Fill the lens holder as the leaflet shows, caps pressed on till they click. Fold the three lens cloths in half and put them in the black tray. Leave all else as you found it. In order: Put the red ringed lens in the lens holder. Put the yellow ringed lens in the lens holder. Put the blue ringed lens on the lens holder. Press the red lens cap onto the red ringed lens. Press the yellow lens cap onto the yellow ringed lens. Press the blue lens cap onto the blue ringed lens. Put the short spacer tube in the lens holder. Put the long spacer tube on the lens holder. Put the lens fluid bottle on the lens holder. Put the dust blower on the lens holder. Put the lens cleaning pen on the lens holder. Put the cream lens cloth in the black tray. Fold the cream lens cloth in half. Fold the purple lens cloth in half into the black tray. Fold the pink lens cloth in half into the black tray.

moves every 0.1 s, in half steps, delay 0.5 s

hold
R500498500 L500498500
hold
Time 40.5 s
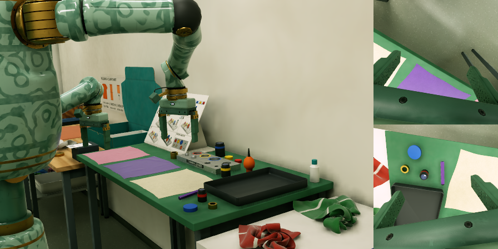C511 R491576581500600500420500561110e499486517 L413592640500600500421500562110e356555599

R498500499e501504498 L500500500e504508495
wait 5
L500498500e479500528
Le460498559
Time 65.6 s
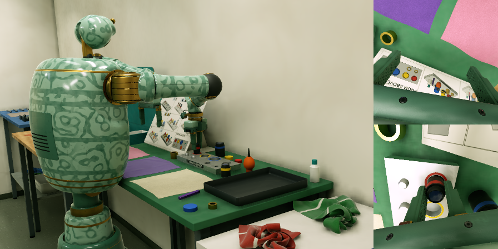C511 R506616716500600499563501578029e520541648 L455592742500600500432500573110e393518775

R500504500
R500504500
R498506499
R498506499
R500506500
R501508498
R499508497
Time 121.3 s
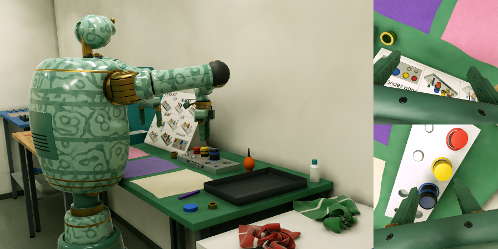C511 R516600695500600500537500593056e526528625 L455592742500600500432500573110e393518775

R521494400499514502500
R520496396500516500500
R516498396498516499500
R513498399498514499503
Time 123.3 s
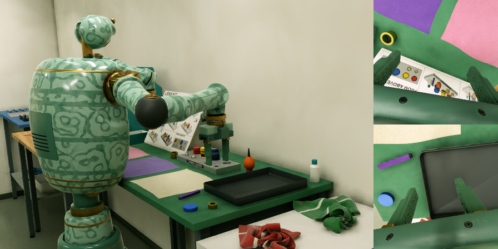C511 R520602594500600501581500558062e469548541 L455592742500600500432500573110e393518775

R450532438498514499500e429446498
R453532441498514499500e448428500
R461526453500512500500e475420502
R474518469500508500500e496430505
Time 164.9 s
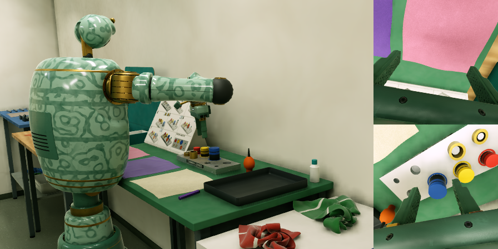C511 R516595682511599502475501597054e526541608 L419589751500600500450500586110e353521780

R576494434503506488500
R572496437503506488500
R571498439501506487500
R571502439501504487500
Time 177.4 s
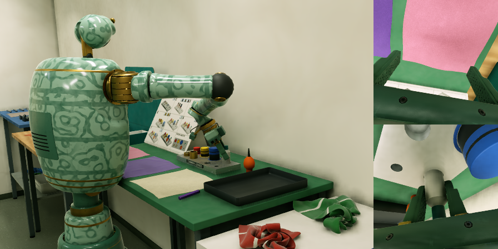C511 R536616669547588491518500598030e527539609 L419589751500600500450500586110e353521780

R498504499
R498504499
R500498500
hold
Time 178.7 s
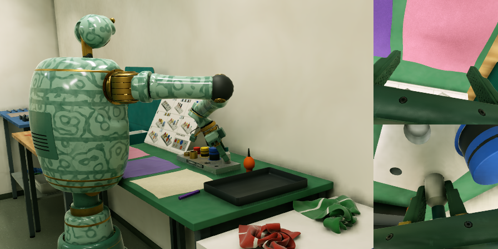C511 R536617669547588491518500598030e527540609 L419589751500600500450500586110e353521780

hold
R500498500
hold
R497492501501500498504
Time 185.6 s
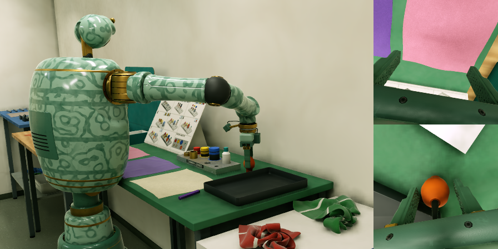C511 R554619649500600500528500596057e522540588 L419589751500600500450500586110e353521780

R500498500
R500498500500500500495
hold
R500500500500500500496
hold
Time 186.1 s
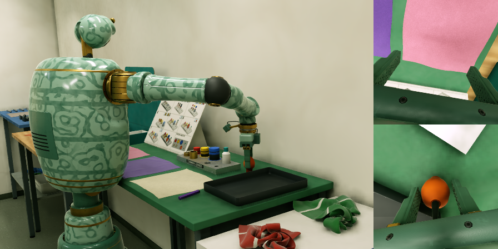C511 R554619649500600500528500596052e522540588 L419589751500600500450500586110e353521780

hold
R498500499500500500494
hold
hold
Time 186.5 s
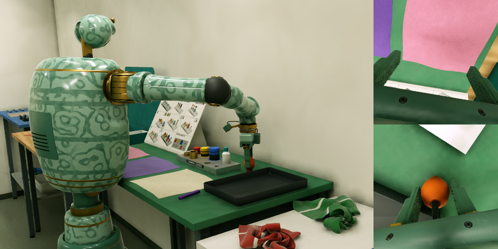C511 R554619649500600500528500596044e522540588 L419589751500600500450500586110e353521780

hold
hold
R500500500500500500494
hold
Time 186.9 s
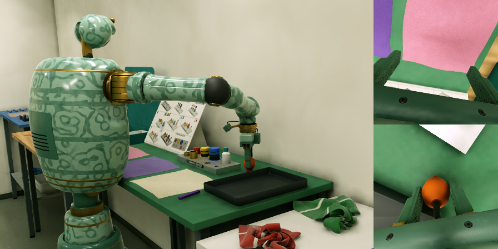C511 R554619649500600500528500596041e522540588 L419589751500600500450500586110e353521780

R500500500500500500494
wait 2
R498484499500498500500
R499468497
R495450496501496498500
R489440495500492500500
R481446494500486500500
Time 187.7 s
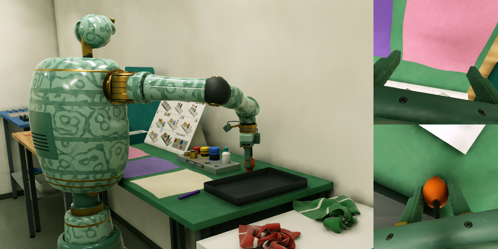C511 R554619649500600500528500596038e522540588 L419589751500600500450500586110e353521780

R467458495500482500500
R448468495500478500500
R428472500500474500500
R421478508499474502500
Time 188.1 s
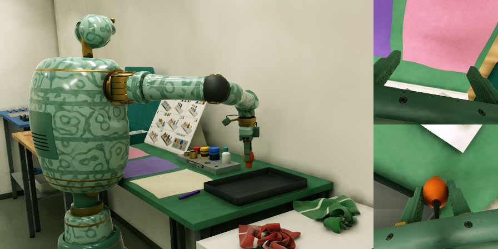C511 R553609648500600500524500597038e521537585 L419589751500600500450500586110e353521780

R419486516499474502500
R429492529499476502500
R439498541499476502500e516492533
R444502555499476502500e523492549
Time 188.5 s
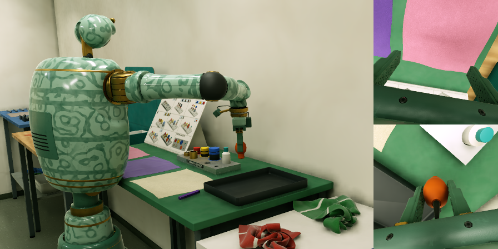C511 R542601647501600501508499600038e518535579 L419589751500600500450500586110e353521780

R448504561500476500500e524496560
R455508561502476501500e522496566
R464512559502478501500
R475520548502482501500
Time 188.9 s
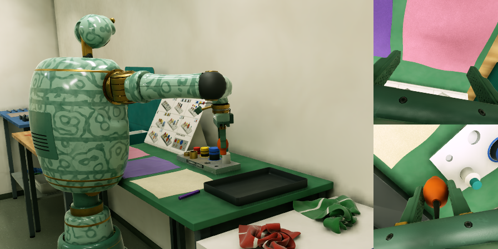C511 R527600653500600500489500599038e519534582 L419589751500600500450500586110e353521780

R484530537502486501500
R492534523500492500500
R497530512500496500500
R499516506
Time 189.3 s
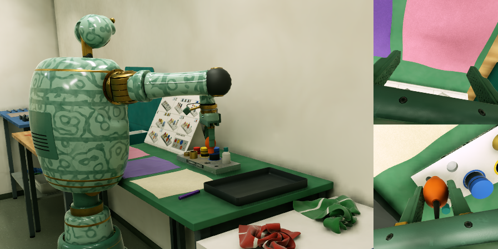C511 R517601667500600500471501596038e524533596 L419589751500600500450500586110e353521780

hold
hold
hold
R498504499
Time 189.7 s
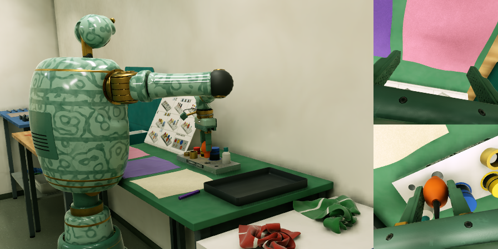C511 R515608673500600500464500593038e526536603 L419589751500600500450500586110e353521780

R498508499
R500508500
R500508500
R498508499
R498508499
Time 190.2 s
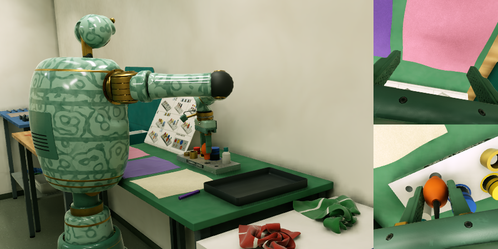C511 R515609673500600500464500593038e526537603 L419589751500600500450500586110e353521780

R500506500
R500506500
R501506498
R501506498
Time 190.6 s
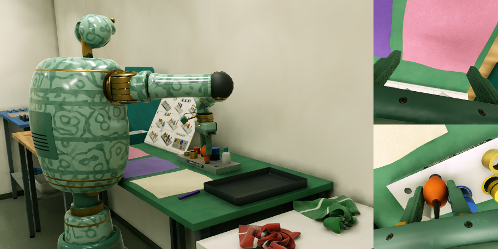C511 R515611673500600500464500593038e526538604 L419589751500600500450500586110e353521780

R498506499
R498508499
R500508500
R500508500
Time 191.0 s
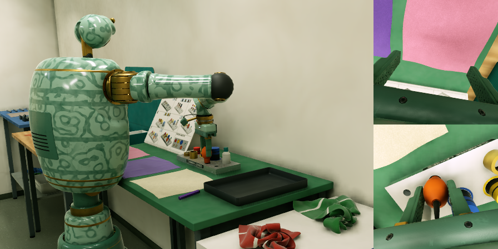C511 R515613673500600500464500593038e526538604 L419589751500600500450500586110e353521780

R498506499
R498506499
R500506500
R500506500
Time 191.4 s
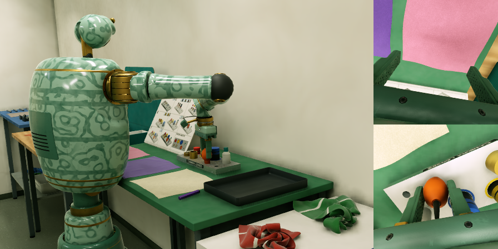C511 R515615673500600500464500593038e526539604 L419589751500600500450500586110e353521780

R498504499
R498504499
R500500500
hold
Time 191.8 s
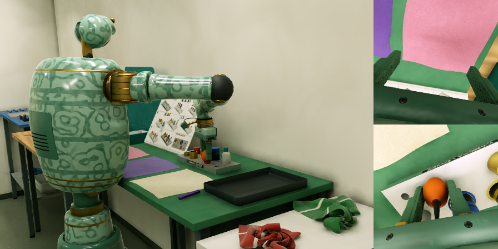C511 R515617673500600500464500593038e526540605 L419589751500600500450500586110e353521780

hold
hold
hold
hold
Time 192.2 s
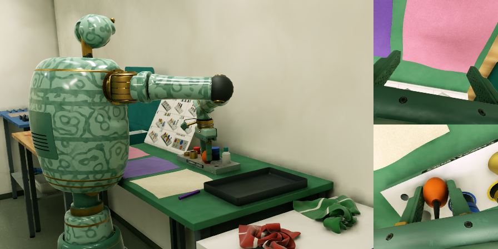C511 R515617673500600500464500593038e526540605 L419589751500600500450500586110e353521780

R498500499500500500510
R498498499500500500506
R499498497501500498505
hold
R500498500
hold
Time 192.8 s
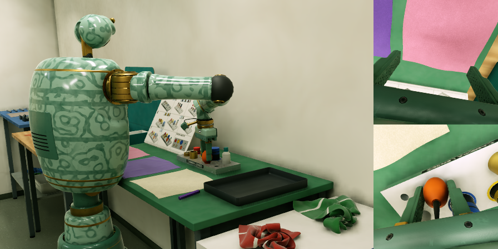C511 R515617673500600500464500593039e526540605 L419589751500600500450500586110e353521780

R500498500500498500504
R498490499
R498480499
R500466500
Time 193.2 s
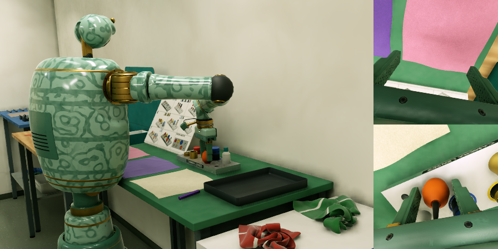C511 R515617673501600500464500593052e526540604 L419589751500600500450500586110e353521780

R500454500
R498446499
R498444499
R500446500
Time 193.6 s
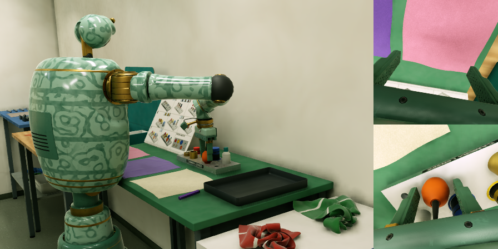C511 R515615673501600500464500593056e526539604 L419589751500600500450500586110e353521780

R501452498
R501470498
R500490500
hold
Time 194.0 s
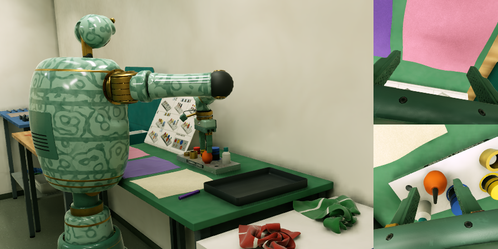C511 R515605673501600500464500593056e526534603 L419589751500600500450500586110e353521780

hold
hold
B498498499
B495493496
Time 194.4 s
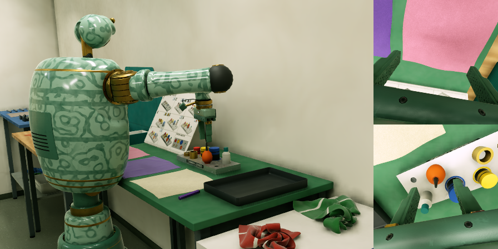C511 R515597673501600500464500593056e526531602 L419589751500600500450500586110e353521780

B491488493
B486482490
B482477488
B479473486
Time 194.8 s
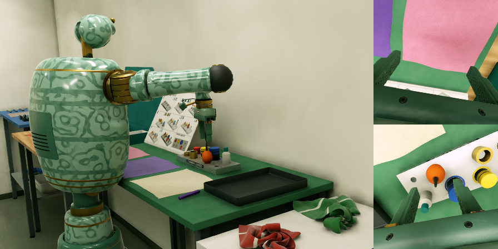C511 R515597673501600500464500593056e526531601 L419589751500600500450500586110e353521779

B476469483
B473466481
B471464480
B469462479
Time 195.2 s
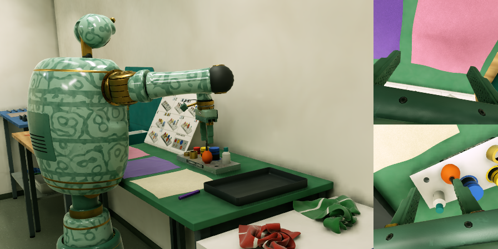C511 R517597660501600500466500594056e525531588 L423589741500600500452500588110e358521771

R498498499 B469461478
B469461478
B470462479
B471463480
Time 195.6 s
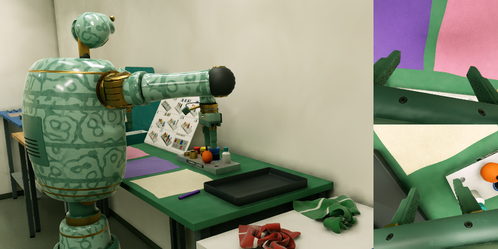C511 R519597635501600500472500596056e523531563 L430589720500600500457500590110e366521755

B473466482
B475469483
B479473485
B482477487
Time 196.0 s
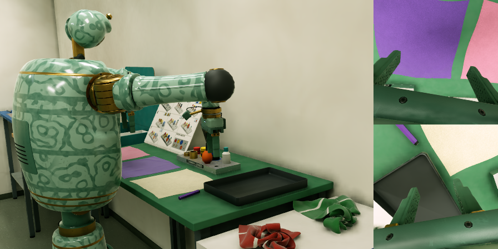C511 R519597604500600500478500598056e519531532 L436589696500600500463500593110e375521734

B486482490
B490487493
B494492496
hold
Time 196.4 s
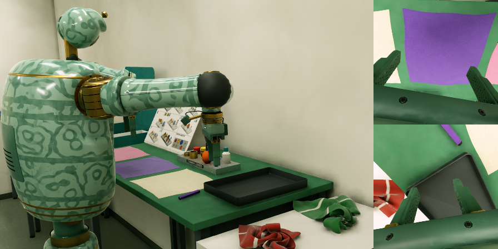C511 R518597580501600500483500599056e514531509 L439589676500600500468500595110e381521718

hold
hold
hold
hold
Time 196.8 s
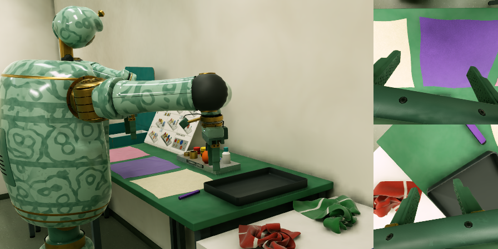C511 R517597570501600500486500599056e511531498 L441589667500600500470500596110e383521710

hold
hold
R494504508498496504500
R490510518496492509497
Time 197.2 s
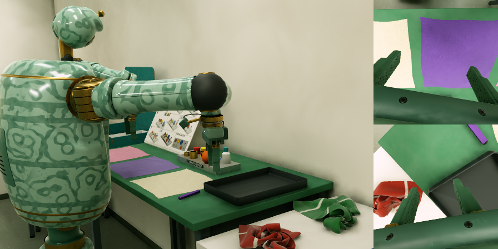C511 R517597570501600500486500599056e511531498 L441589668500600500470500596110e383521710

R486518529494488515500
R479524539492484518500
R475528544493482521500
R476530546492480523494
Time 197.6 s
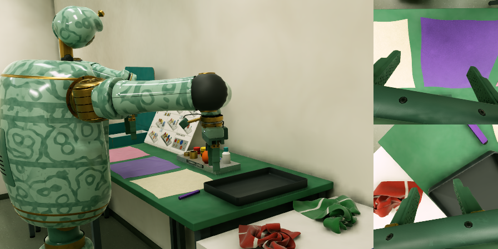C511 R516597571499600499484500599056e512531499 L441589668500600500470500595110e383521710

R476530546491480522500
R476528546491480522494
R476528546492480523500
R474528546492480523495
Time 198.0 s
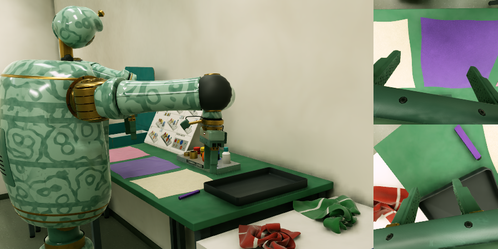C511 R512602579486599493473503596053e516534511 L441589668500600500470500595110e383521710

R478526543491480522500
R479524539491482520500
R485518531496486516500
R489512521498490510500
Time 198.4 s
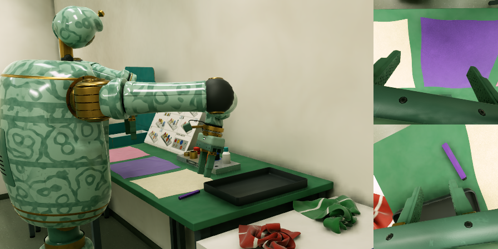C511 R507609589470594483458503591042e518538528 L441589668500600500470500596110e384521710

R493506510
hold
R501498498500500500500
hold
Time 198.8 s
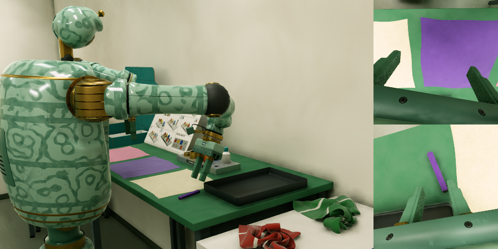C511 R503614598459587473446501584037e516542544 L441589668500600500470500596110e384521710

hold
R498500499500500500497
R495502496
R493504495500498500500
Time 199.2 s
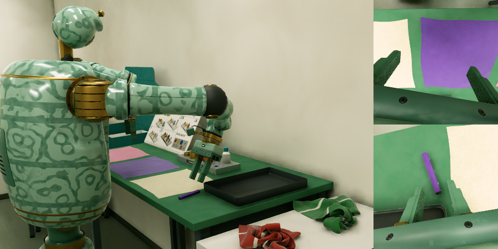C511 R502615599458586472444500583037e515543547 L441589668500600500470500596110e383521710

R492504494500496500500
R491504492500494500500
R492506492
R492506494500496500500
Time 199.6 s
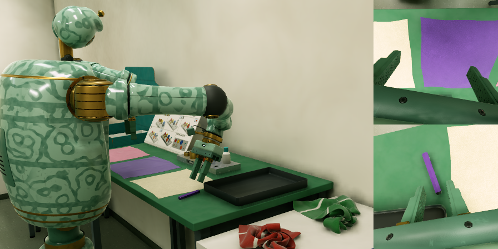C511 R502615599458586472444500583034e515543547 L441589668500600500470500595110e383521710

R492506494500496500500
R492506494499496502497
R494506493499496502497
R494508493500496500500
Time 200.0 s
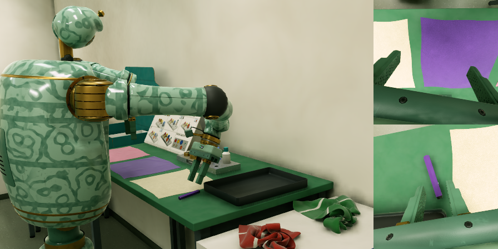C511 R500616598459586470441500581034e516543546 L441589668500600500470500595110e383521710

R494508493498496499500
R493508495498494499500
R495508496500494500500
R496508494
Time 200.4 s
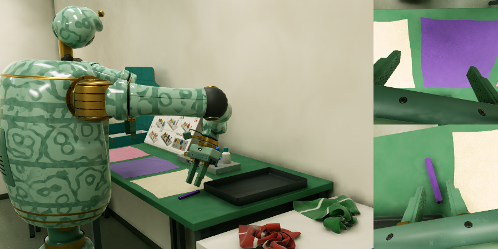C511 R499618596459586469439500579031e515544546 L441589668500600500470500595110e383521710

R496508494500498500500
R498510495
R497510497500498500500
R497510497500498500500
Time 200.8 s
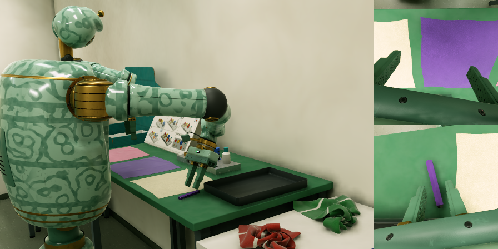C511 R498620595461586466436500576031e515545547 L441589668500600500470500595110e383521710

R497510497500498500500
R497510497500498500500
R497510497
hold
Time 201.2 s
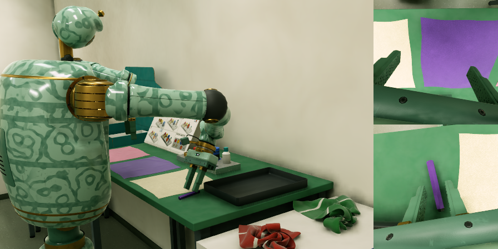C511 R497622594461586466435500576031e515546546 L441589668500600500470500596110e383521710

hold
hold
R500500500500500500495
hold
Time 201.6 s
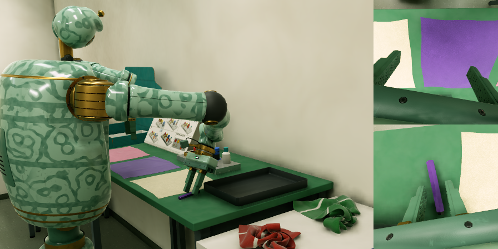C511 R497625594461585465433500575031e515547547 L441589668500600500470500596110e383521710

R500500500500500500495
R500502500
hold
R498500499
hold
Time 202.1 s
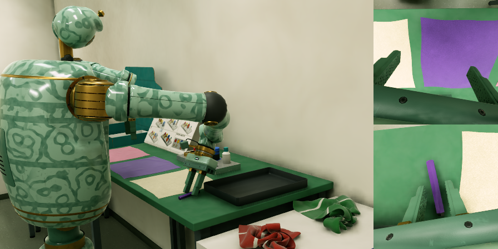C511 R497625594461585465434500575026e515548547 L441589668500600500470500596110e383521710

hold
hold
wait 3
R498500499500500500495
hold
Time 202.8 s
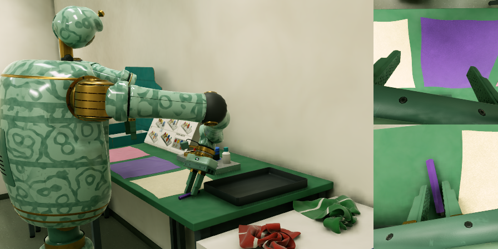C511 R497625594461585465434500575022e515548547 L441589668500600500470500596110e383521710

hold
hold
R499500497500500500496
hold
R500500500500500500495
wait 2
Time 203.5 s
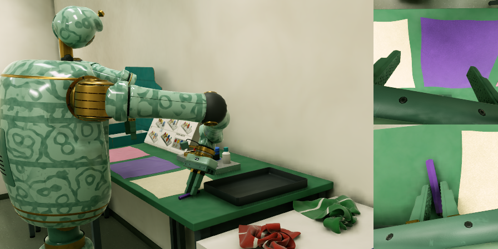C511 R497625594461585465434500575017e515548547 L441589668500600500470500596110e383521710

R500500500500500500490
hold
hold
R500480500501502498500
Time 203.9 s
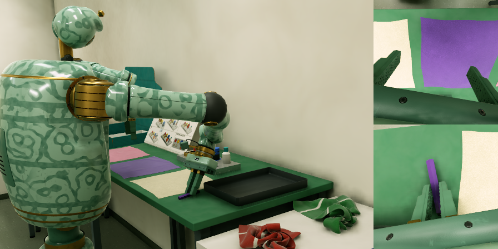C511 R497625594461585465434500575013e515548547 L441589668500600500470500596110e383521710

R501460503503504497500
R505444509507508494500
R508438512509512489500
R511442520514512482500
R512452527516510477500
R516460535518508473500
R517464537519508471500
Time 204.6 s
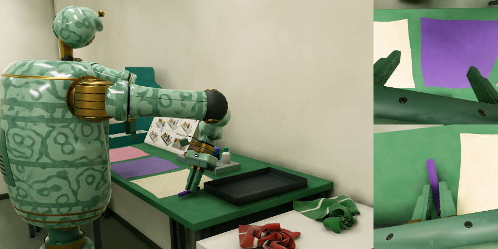C511 R497620594462587468435500576013e516543544 L441589668500600500470500596110e383521710

R517468542521508472500
R519472547521508472500
R519478552519508471500
R518482551519508471500
